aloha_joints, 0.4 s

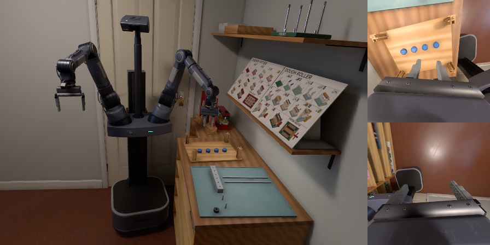R joints -11 1 -29 93 -19 81 -16, 364 -400 349, 0 0 -100, 0 -100 0, 110. L joints -19 19 -53 103 -3 56 -52, 385 405 217, -1 0 -100, -39 -92 0, 39. Torso joints 575. Base. Camera 1650 -185 772, -88 29 -37, 29 95 7
[-0.336, 0.332, -0.929, 1.789, -0.053, 0.973, -0.915, 0.36, -0.190, 0.017, -0.501, 1.619, -0.329, 1.406, -0.273, 1.00, 0.575, 0.000, 0.000, 0.000]

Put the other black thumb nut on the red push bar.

[-0.259, 0.701, -0.822, 1.518, 0.208, 0.962, -0.687, 0.36, -0.189, 0.016, -0.502, 1.620, -0.329, 1.406, -0.273, 1.00, 0.575, 0.000, 0.000, 0.000]
